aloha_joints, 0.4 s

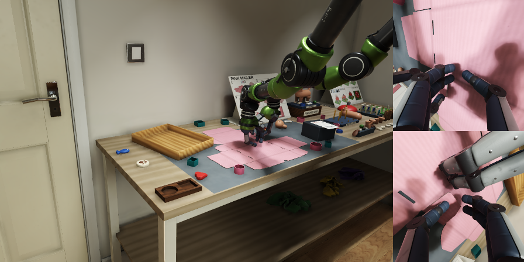R joints -13 27 49 -5 -81 -48, 625 -47 847, 26 48 -84, 39 74 54, 24, tips 0 -26 148, 12 15 147, -12 15 147. L joints -19 27 46 -7 -75 -69, 573 -5 826, 0 -54 -84, 0 84 -54, 12, tips 0 15 145, 12 -14 146, -12 -14 146. Torso joints 764. Base. Camera -257 910 1277, 78 -54 -32, -56 -83 3
[-0.323, 0.471, 0.798, -0.126, -1.314, -1.208, 0.10, 0.000, 0.015, 0.145, 0.012, -0.014, 0.146, -0.012, -0.014, 0.146, -0.226, 0.476, 0.855, -0.095, -1.412, -0.837, 0.19, 0.000, -0.026, 0.148, 0.012, 0.015, 0.147, -0.012, 0.015, 0.147, 0.764, 0.000, 0.000, 0.000]

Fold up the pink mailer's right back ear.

[-0.318, 0.479, 0.760, -0.123, -1.281, -1.211, 0.27, 0.000, 0.036, 0.149, 0.012, -0.015, 0.146, -0.012, -0.015, 0.146, -0.210, 0.460, 0.916, -0.095, -1.456, -0.858, 0.13, 0.000, -0.018, 0.146, 0.012, 0.014, 0.147, -0.012, 0.014, 0.147, 0.763, 0.000, 0.000, 0.000]
